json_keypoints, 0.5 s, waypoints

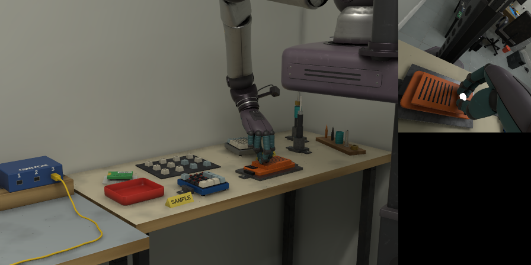R 421 -203 865, 0 0 -100, -90 44 0, 6, tips 15 37 124, 24 57 125, 6 59 125, -10 43 56, -22 42 51. Base. Camera -442 1091 1311, 63 -74 -24, -76 -65 0
{"arm": {"points": [421.0, -203.0, 984.8, 432.8, -208.8, 864.8, 409.2, -197.1, 864.8], "thumb": [15.4, 36.8, 123.6], "index": [24.0, 57.5, 124.9], "middle": [6.5, 58.9, 125.5], "ring": [-9.9, 43.1, 55.8], "little": [-21.9, 41.9, 51.1]}, "base": [0.0, 0.0, 0.000]}

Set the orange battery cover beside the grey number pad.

{"arm": {"points": [423.5, -201.5, 987.4, 433.3, -200.7, 867.4, 413.4, -201.7, 867.4], "thumb": [15.3, 36.9, 123.7], "index": [23.8, 58.1, 125.0], "middle": [6.8, 59.4, 125.4], "ring": [-10.0, 43.3, 55.6], "little": [-21.6, 41.9, 51.3]}, "base": [0.0, -0.2, 0.001]}
